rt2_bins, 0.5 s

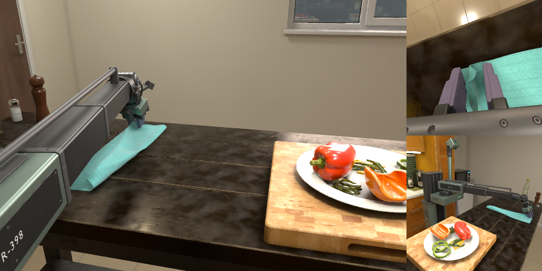R 986 201 27, 48 10 -87, -10 -98 -16, 26. Base. Camera -111 -317 453, 90 22 -38, 24 -97 -1

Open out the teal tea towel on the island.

0 133 148 134 134 114 129 184 128 128 128
